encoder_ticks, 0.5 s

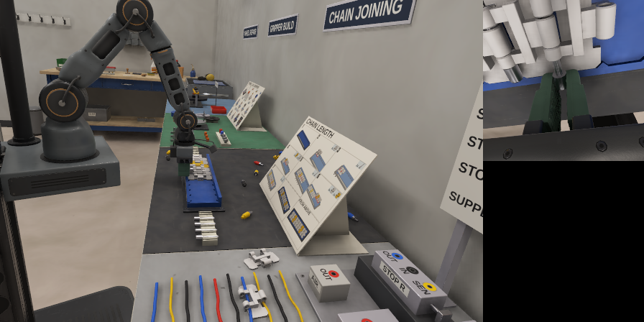R joints 11 32 128 0 21 10, 398 -63 41, -1 0 -100, -34 -94 0, 10. Torso joints 581. Base. Camera 7 -1018 456, 52 79 -33, 85 -52 8
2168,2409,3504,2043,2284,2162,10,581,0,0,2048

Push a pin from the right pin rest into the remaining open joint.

2173,2423,3470,2042,2297,2156,0,581,0,0,2048
